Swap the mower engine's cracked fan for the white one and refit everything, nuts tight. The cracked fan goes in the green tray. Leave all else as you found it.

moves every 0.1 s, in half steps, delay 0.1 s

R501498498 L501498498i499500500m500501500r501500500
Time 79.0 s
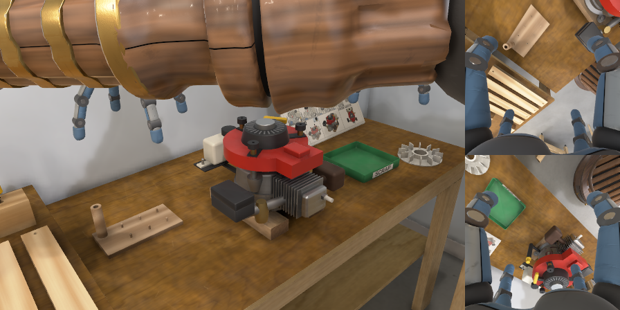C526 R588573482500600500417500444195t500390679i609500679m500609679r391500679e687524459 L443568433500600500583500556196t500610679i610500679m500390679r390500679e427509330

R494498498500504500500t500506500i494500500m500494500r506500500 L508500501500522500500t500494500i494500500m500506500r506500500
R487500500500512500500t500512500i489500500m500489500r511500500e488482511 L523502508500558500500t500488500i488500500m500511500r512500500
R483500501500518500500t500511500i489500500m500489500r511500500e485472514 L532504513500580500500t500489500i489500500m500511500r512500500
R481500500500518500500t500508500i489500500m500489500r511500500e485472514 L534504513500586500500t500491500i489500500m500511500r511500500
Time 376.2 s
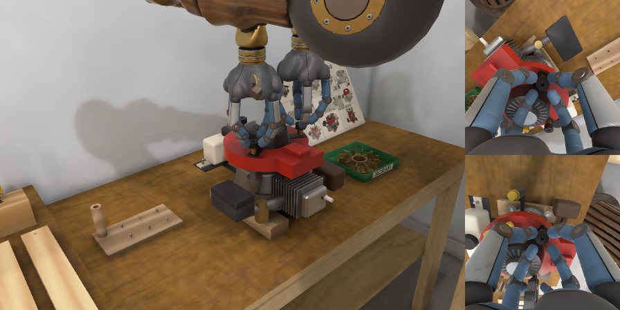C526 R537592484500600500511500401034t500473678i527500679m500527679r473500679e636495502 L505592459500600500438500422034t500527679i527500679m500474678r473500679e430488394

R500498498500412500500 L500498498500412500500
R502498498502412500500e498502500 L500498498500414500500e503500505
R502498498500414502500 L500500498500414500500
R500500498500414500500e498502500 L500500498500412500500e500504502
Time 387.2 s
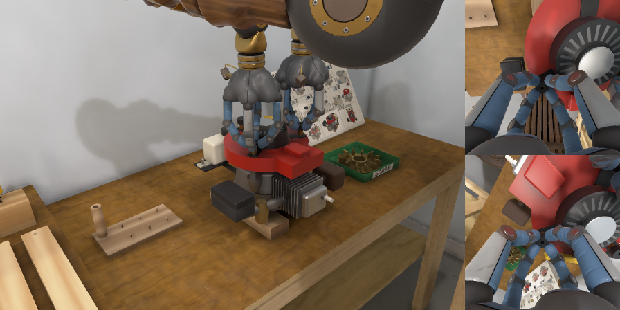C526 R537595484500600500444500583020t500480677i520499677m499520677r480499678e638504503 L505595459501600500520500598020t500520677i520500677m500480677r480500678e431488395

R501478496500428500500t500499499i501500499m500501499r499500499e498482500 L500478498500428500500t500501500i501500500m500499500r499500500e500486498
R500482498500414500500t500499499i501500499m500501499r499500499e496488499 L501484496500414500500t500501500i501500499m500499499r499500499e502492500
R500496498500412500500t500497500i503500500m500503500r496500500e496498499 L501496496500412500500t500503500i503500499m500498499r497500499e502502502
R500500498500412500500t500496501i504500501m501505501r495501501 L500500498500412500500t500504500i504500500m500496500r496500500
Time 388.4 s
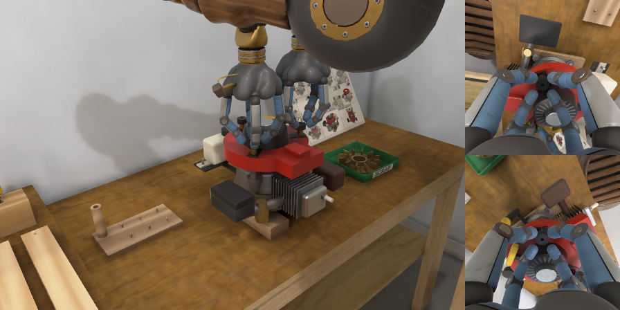C526 R537591484500600500446500416034t500473679i527500678m500527679r473500679e637498503 L505592459500600501402500478034t500527679i526500678m500473678r473500679e431483395

R501502496500412500500 L500502498498414500500
R500498498500414500500 L500496500500414500500e502498502
R500498498500414500500 L502498498500412500500
R501498496500412500500e498496500 L503500497500412500500e503498505
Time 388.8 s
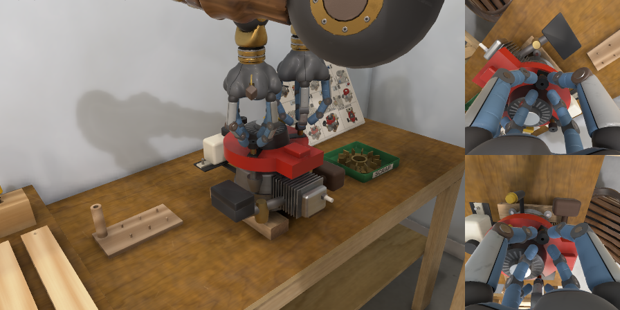C526 R537592484500600500502500400034t500473679i527500678m500527679r473500679e637499503 L505592459500600500431500427034t500527679i526500678m500473678r473500679e432483395

R500498498500412502500 L501500496500412500500
R502498498500412502500e498498500 L501498496500412500500e502498502
R502498498500412500500 L500498498500414500500
R500498498502412500500 L500498498500414500500e502496502
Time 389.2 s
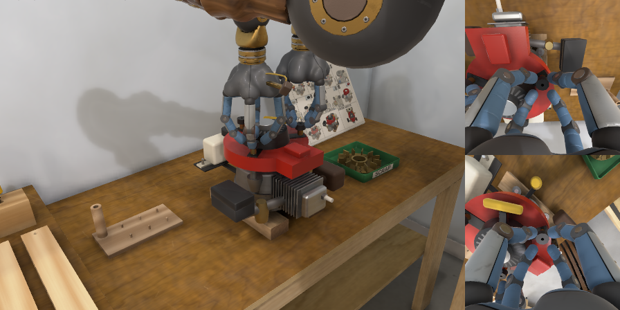C526 R537592484500600499565500424034t500473679i527500678m500527679r473500679e637498503 L505592458500600500492500400034t500527679i526500678m500473678r473500679e432482395

R500500498502414500500 L500500498500412500500
R500506498500414500500e496502501 L500506498500412500500e503502505
R500514498500418500500t500503500i498500500m500498500r503500500 L500514498500420500500t500498500i499500500m500502500r503500500
R500510498500452500500t500508500i492500500m500492500r508500500 L500510498502452500500t500492500i493500500m500507500r508500500
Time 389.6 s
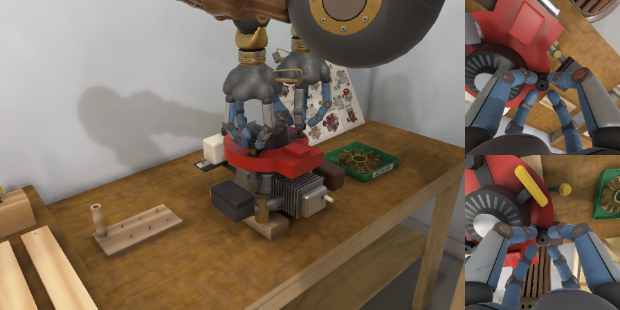C526 R537593484500600500598500481034t500473679i527500678m500527679r473500679e637498503 L505594458500600499556500417034t500527679i526500678m500473678r473500679e433481396

R500502498500492500500t500511500i489500500m500489500r511500500 L500504498502492500500t500494500i494500500m500506500r506500499
R502498498500538500500t500506497i491500496m500491496r510500496e498502500 L500498498500538500500t500493497i490500496m500510496r511500495e500504502
R502500498500572500500t500514491i480500487m500478486r522500486 L500498498500572500500t500486491i480500488m500521488r521500487
R500500498500586500500t500523484i468501477m499467476r533500476e498508500 L500498498500586500500t500481488i473501483m501527483r527500483e500506502
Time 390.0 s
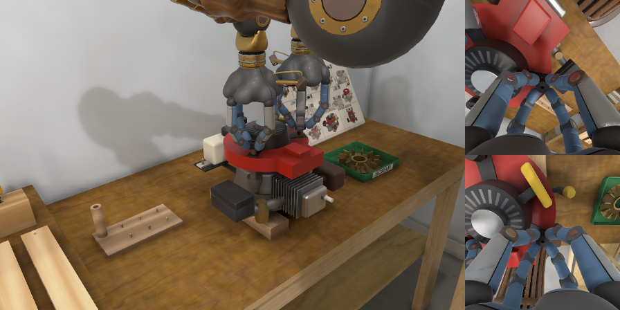C526 R537594484500600500597500474022t500479679i521499679m501521679r480500679e637498503 L505595459500600500550500413022t500521678i521500678m500479678r479500678e433482396

R500496498500588500500t500524484i466502476m499466476r534500475 L500496498500588500500t500480487i471501481m501529481r529500481
R500496498502588500500m498466476e498506500 L500496498500588500500t500478486i469501479m501531478r532499479e500506502
R502496498502588500500r533499476 L500496498500588500500t500477485i467501477m501532477r533499477
R502496498500588500500e498504500 L500496498500588500500e500506502
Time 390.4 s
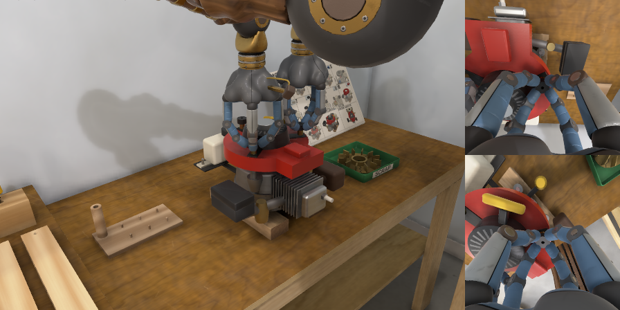C526 R537595484500600500559500420019t500481677i520499677m501520678r481501678e637500503 L505595459500600500485500401019t500519677i520500677m500481677r481500677e433483396

R501494496500588500500 L500496498500588500500
R501494496500588500500e496506501 L500496498500588500500e502504502
R501496496500588500500 L500496498500588502500
R501496496500588500500e498506500 L502496498500588502500e501504504
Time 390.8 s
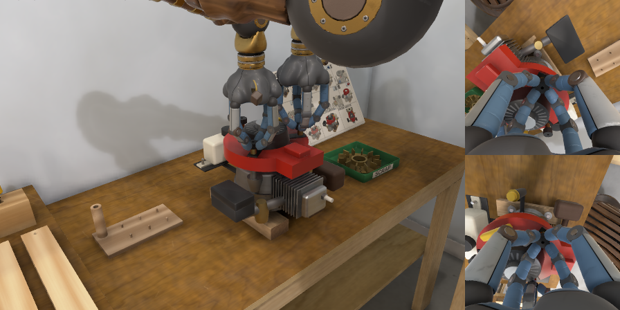C526 R537595484500600500495500400019t500481677i520499677m501520678r481500678e637501503 L505595459500600500426500433019t500519677i520499677m500481677r481500677e432484395

R501494496500588500500 L502496498500588500500
R501494496500588500500e498508500 L500496498500588500500e500506502
R501496496500588500500i467503477m497466476r533498476 L500496498502588500500
R501496496500588500500e496508501 L500496498502588500500e500502500
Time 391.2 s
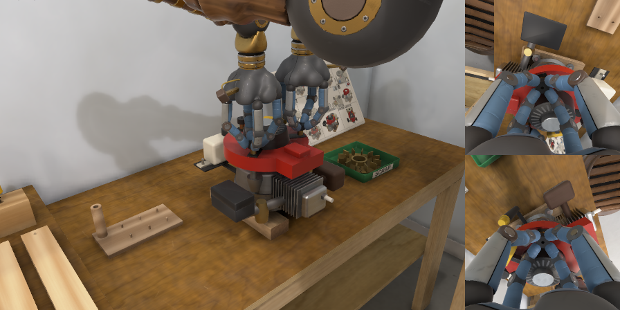C526 R537595484500600500433500425019t500481677i520499677m501520678r481500678e638503503 L505595459500600500400500494019t500519677i520500677m500481677r481500677e432484396

R501494496500588500500 L500496498500588500500
R501496496500586500500e496508501 L500496498500588500500i467503477r532498478e503504505
R501496496500586500500 L500496498500588500500
R501496496500588500500e496508499 L500496498500588502500e501504504
